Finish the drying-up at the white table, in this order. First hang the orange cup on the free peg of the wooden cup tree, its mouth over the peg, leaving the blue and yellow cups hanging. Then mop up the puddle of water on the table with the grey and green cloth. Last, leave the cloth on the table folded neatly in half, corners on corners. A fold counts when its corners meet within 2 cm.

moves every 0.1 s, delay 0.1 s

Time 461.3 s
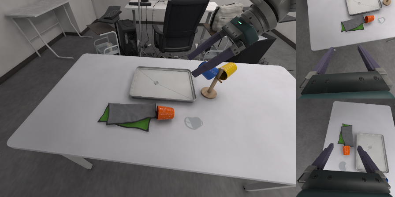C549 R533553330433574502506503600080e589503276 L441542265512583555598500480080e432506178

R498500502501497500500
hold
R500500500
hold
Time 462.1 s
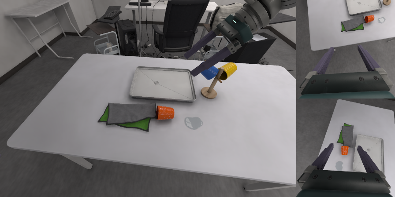C549 R532553332433574499499500600080e587503279 L441542265512583555598500480080e432506178

R500521500e500520500 L500520500e500520500
R500526500e499524500 L500526500e501523499
R500528500e498525500 L500529500e501524499
R500526500e499524500 L500526500e501524499
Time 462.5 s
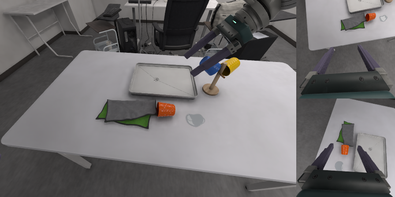C550 R533556331433574500500500600080e587505278 L441545266512583555598500478080e432508179

R500523500e500523500 L500523500e500523500
R500522500e501523500 L500522500e500523500
R500523500e501523500 L500523500e500523500
R500524500e500523500 L500524499e500523499
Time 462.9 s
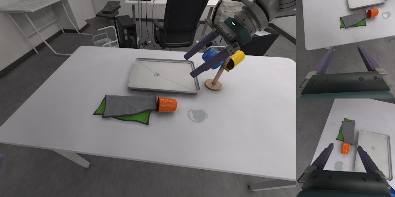C550 R527551328433574498498500600080e582501276 L437540260511583555598500481080e429504173

R500522501e500523500 L500522500e500523500
R500523500e500524500 L500523500e500524500
R500523500e500524499 L500523500e500524500
R500524500e500524499 L500524500e500523500
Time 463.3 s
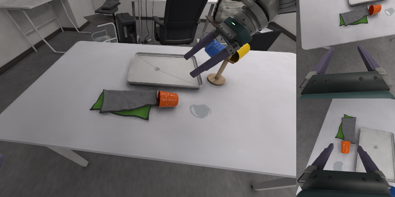C549 R530555333433574499499500600080e585504280 L439544266512583555598500480080e431507179

R500524500e500524500 L500524500e500523500
R500523500e500523500 L500524500e500523500
R500523500e501522500 L500523500e500523500
R500522500e501523500 L500522500e500523500
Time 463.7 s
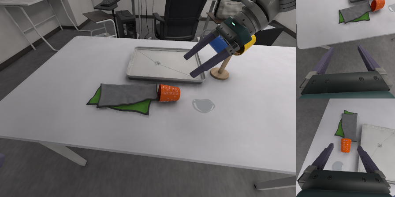C550 R529555331433574500500500600080e583505277 L437544265513583555598500478080e428508179

R500522500e501523500 L500522500e500523500
R500523500e500524499 L500523500e500524500
R500524500e500524500 L500524500e500524500
R500523500e500524500 L500523500e500524500
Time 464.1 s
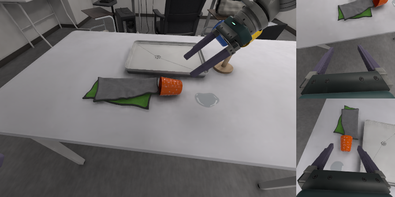C549 R530555332433574499498500600080e585504279 L439544264511583555598500481080e432507177

R500520500e501523500 L500520500e499523501
R500515500e502519500 L500515500e498520501
R500510500e502512500 L500509500e499513501
Le499505500
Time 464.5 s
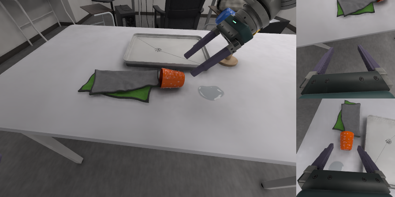C549 R531550329433574500500500600080e585500276 L439539264512583555598500479080e430503177

hold
hold
R494509501
R488518502
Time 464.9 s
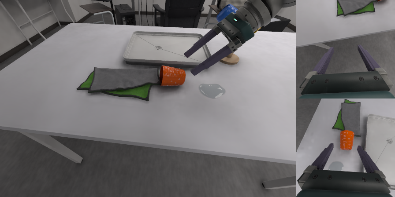C550 R529554328433574499499500600080e584504275 L438542262512583555598500479080e429507175

R481527502
R478531502
R478530501
R480525501
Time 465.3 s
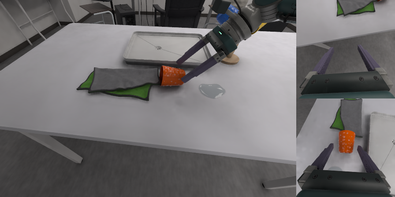C550 R523563329433574499499500600080e578507277 L438543262512583555598500479080e429507175

R484519501
R487515501
R492509500
hold
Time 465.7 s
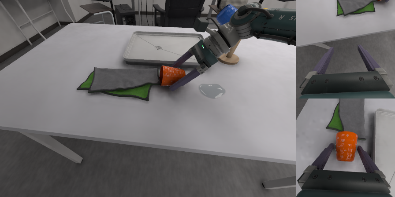C550 R516571329433574499499500600080e570510279 L438543262512583555598500479080e429507175

hold
R501500500501500500496
hold
R500500500500500500500
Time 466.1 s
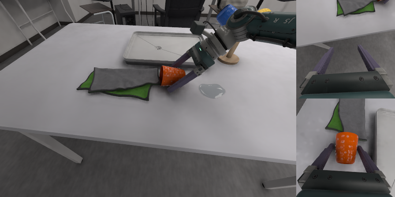C550 R515572329433574500499500600080e570511279 L438543262512583555598500479080e429507175

hold
hold
R500500500500500500496
hold
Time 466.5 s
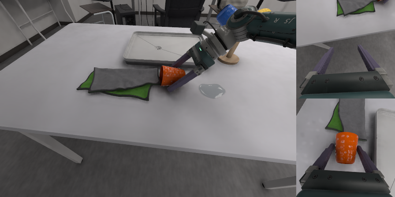C550 R515572329433574500499500600076e570511279 L438543262512583555598500479080e429507175

R500500500500500500496
hold
R500500500500500500496
hold
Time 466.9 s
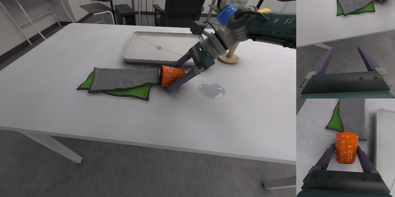C550 R515572329433574500499500600068e570511279 L438543262512583555598500479080e429507175

R500500500500500500496
hold
R500501500500500500496
hold
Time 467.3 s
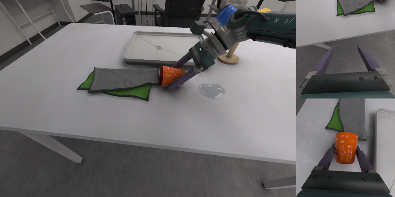C550 R515572329433574500499500600061e570511279 L438543262512583555598500479080e429507175

R500501500500500500496
hold
hold
R505487501499505499500
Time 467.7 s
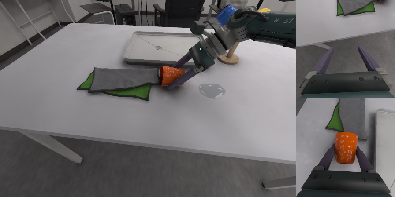C550 R515572329433574499499500600061e570511279 L438543262512583555598500479080e429507175

R510473501498511498500
R520461502496519496500e535491483
R527459501494524496500e536488480
R533464501494527496500e534487479
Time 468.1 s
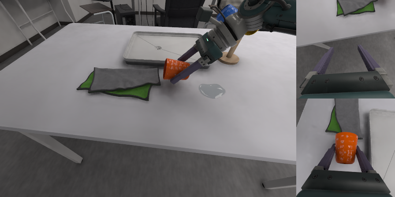C550 R519564330436576507513502599061e578509275 L438543262512583555598499479080e429507175

R537474501494528496500e529488479
R541483501493529495500e523491479
R543488501493530495500
R543491500493530495500
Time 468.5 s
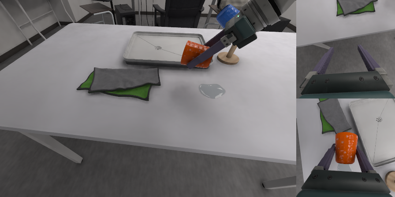C550 R533552330446581523549508587061e590504267 L438543262512583555598499479080e429507175

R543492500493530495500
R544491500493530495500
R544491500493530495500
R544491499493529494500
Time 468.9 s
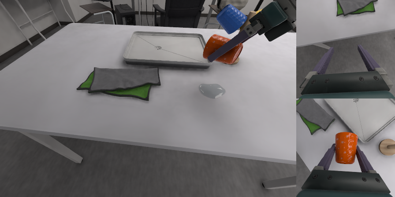C550 R550548330463587534579511560061e595502260 L438543262512583555598500479080e429507175

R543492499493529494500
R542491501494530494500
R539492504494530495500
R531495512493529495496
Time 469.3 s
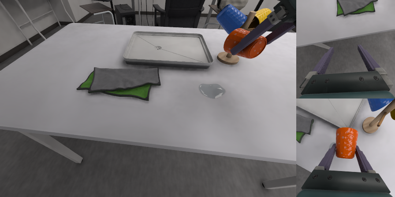C550 R567545330484592536597508523057e597501258 L438543262512583555598500479080e429507175

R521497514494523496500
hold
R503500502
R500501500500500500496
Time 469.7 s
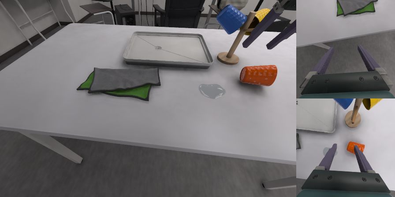C550 R576543334499595532600503493054e596498264 L438543262512583555598500479080e429507175

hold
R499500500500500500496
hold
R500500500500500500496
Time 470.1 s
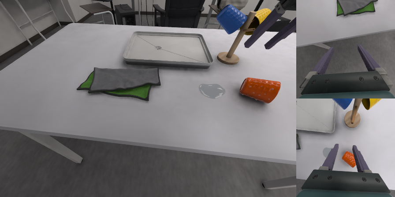C550 R576543334499595532600503492046e596498264 L438543262512583555598500479080e429507175

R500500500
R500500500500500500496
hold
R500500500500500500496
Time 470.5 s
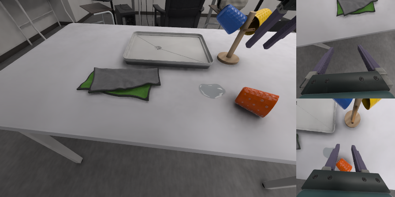C550 R576543334499595532600503492038e596498264 L438543262512583555598500479080e429507175

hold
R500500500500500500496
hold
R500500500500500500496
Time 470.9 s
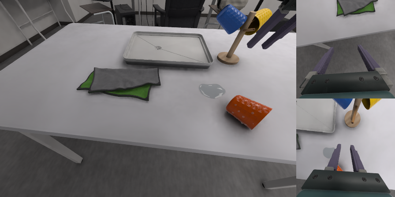C550 R576543334499595532600503492030e596498264 L438543262512583555598500479080e429507175

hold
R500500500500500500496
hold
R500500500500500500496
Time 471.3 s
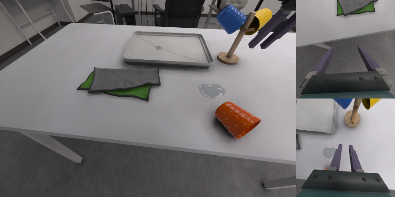C550 R576543334499595532600503492022e596498264 L438543262512583555598500479080e429507175

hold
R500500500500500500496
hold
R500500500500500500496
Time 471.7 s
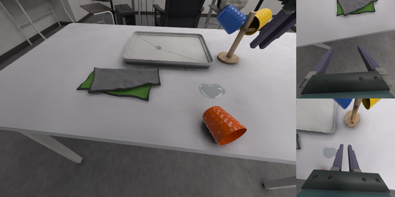C550 R576543334499595532600503492014e596498264 L438543262512583555598500479080e429507175

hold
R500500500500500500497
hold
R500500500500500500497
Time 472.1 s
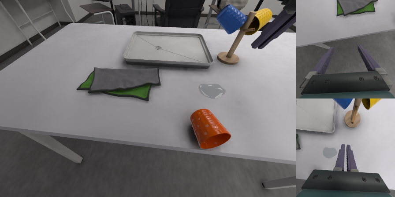C550 R576543334499595532600503492004e596498264 L438543262512583555598500479080e429507175

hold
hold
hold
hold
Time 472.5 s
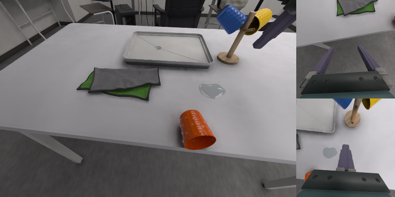C550 R576543334499595532600503492000e596498264 L438543262512583555598500479080e429507175

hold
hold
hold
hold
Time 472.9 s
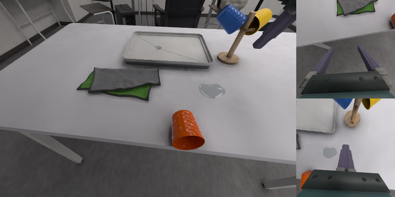C550 R576543334499595532600503492000e596498264 L438543262512583555598500479080e429507175

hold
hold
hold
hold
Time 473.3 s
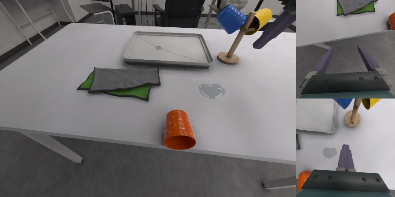C550 R576543334499595532600503492000e596498264 L438543262512583555598500479080e429507175

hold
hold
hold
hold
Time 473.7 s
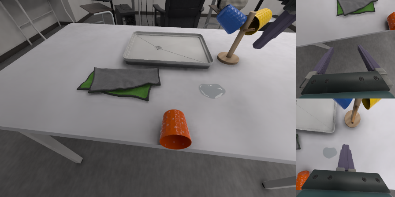C550 R576543334499595532600503492000e596498264 L438543262512583555598500479080e429507175

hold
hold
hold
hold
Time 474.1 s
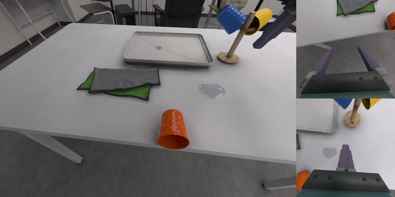C550 R576543334499595532600503492000e596498264 L438543262512583555598500479080e429507175

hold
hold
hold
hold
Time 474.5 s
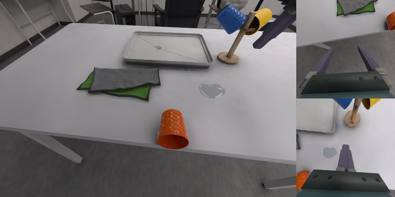C550 R576543334499595532600503492000e596498264 L438543262512583555598500479080e429507175

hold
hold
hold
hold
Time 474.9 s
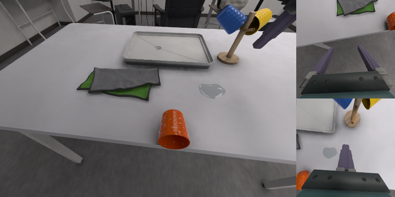C550 R576543334499595532600503492000e596498264 L438543262512583555598500479080e429507175

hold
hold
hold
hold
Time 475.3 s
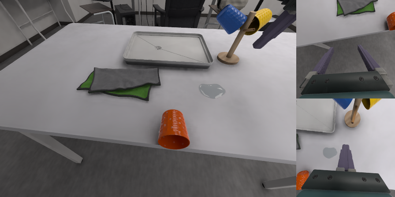C550 R576543334499595532600503492000e596498264 L438543262512583555598500479080e429507175

R493500498501491501540
R486500496502482502540
R478501494503472503540
R475501493503467503540
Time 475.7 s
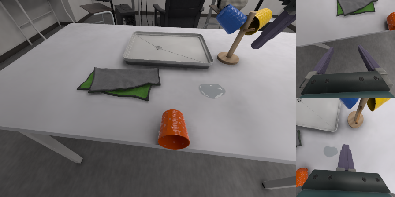C550 R574543333496595532600504499000e596499263 L438543262512583555598500479080e429507175

R472501491504463504540
R471500490504463504540
R471501490504463504540
R472501490503463504540
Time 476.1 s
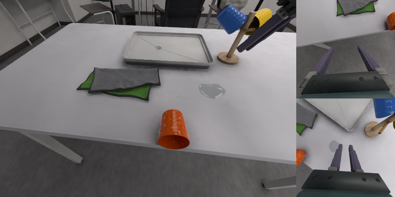C550 R563544330475592530587507548025e597498261 L438543262512583555598500479080e429507175

R472501488503462504540
R472501487503462505536
R473502485503463505500
R473502485503463505500
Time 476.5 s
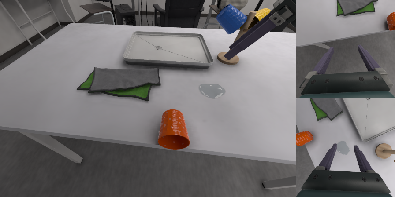C550 R552544325458589517552508585061e597496264 L438543262512583555598500479080e429507175

R473503483502462504500
R473504482502462505500
R474504481501462505500e487499522
R475505480501463505500
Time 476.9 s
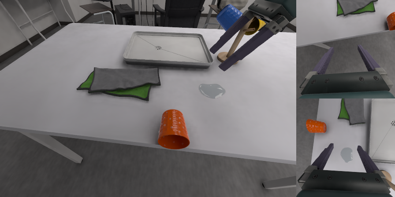C550 R541545319449586496504507600079e595494271 L438543262512583555598500479080e429507175

R475505480501463505500
R475506478500463505500
R476507477499462505500
R476508475499462505500
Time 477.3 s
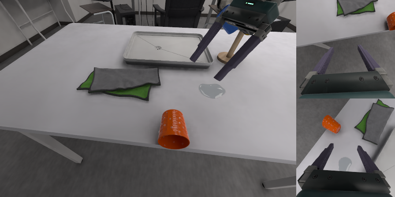C550 R533547312451583474461505592079e588495280 L438543262512583555598500479080e429507175

R476509474498462505500
R476509473498463504500
R477510473497463504500e462506516
R478510474497464504500e463500516
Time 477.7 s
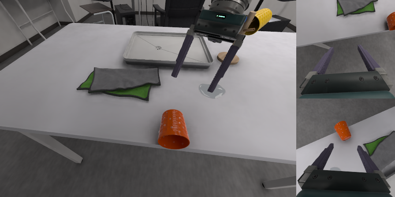C550 R522551301468579448417503556079e574500287 L438543262512583555598500480080e429507175

R483509480498471503500e469497513
R488506485499479502500e476498508
R494504491499488501500e487499504
hold
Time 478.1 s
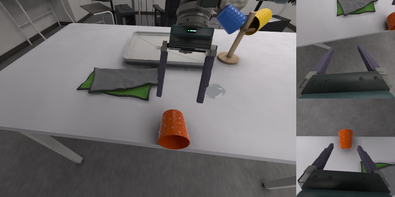C550 R516554293487577437402500520079e561500292 L438543262512583555598500479080e429507175

hold
hold
hold
R499508495
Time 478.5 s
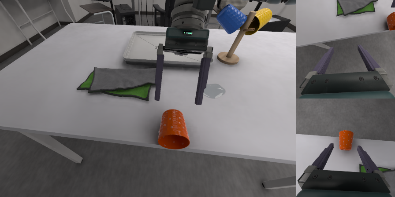C550 R515555292491576436401500513079e560500293 L438543262512583555598500479080e429507175

R498517489500499500500
R496526482500498500500
R496530479501498500500
R497529479
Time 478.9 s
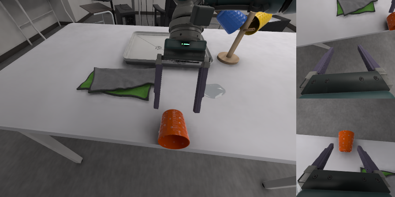C550 R514560288492576436401500512079e560502291 L438543262512583555598500479080e429507175

R498524481
R498519485
R498514488
R499509493
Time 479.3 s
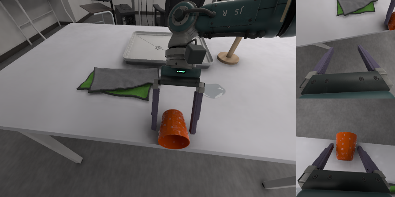C550 R513570280493577436401500511079e560506288 L438543262512583555598500479080e429507175

hold
hold
R500499501500500500495
hold
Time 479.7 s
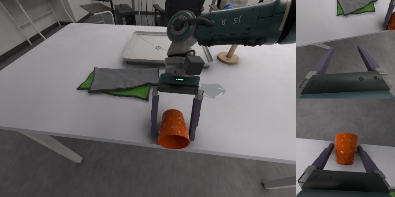C550 R513572279493577436401500511079e559507287 L438543262512583555598500479080e429507175

hold
R500500500
hold
R500500500500500500495
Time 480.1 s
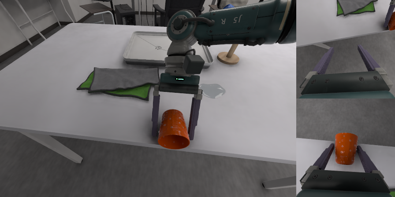C550 R513572279493577436401500511074e559507287 L438543262512583555598500479080e429507175

hold
R500500500500500500495
hold
R500500500500500500495
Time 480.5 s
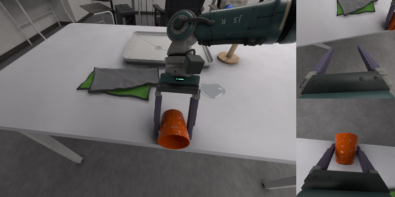C550 R513572279493577436401500511064e559507287 L438543262512583555598500479080e429507175

hold
R500500500500500500495
hold
hold
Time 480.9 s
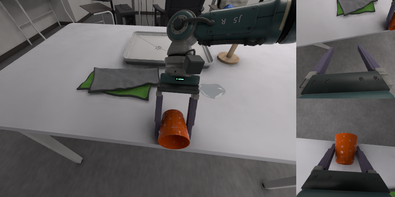C550 R513572279493577436401500511061e559507287 L438543262512583555598500479080e429507175

hold
R500500500500500500505
hold
hold
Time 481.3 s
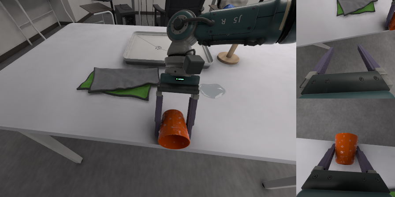C550 R513572279493577436401500511061e559507287 L438543262512583555598500479080e429507175

hold
Re498504496
Re497507493
R500497502500502500500
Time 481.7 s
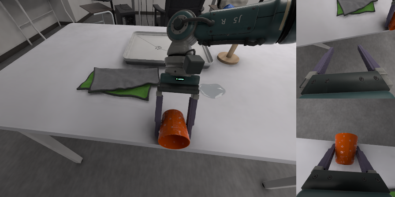C550 R513572279493577436401500511061e559507286 L438543262512583555598500479080e429507175

R500489508501507500500
R502479516502515499500e519494501
R504473523503522499500e528491500
R506472525503527498500
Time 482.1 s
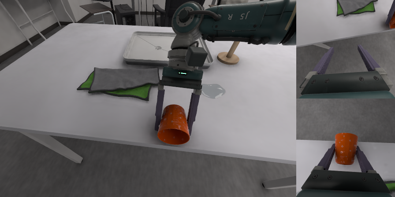C550 R513568282487578438402500521061e563508285 L438543262512583555598500479080e429507175

R509476525502529497500
R511482523502530497500
R513488521502530497500
R515491519502530497500
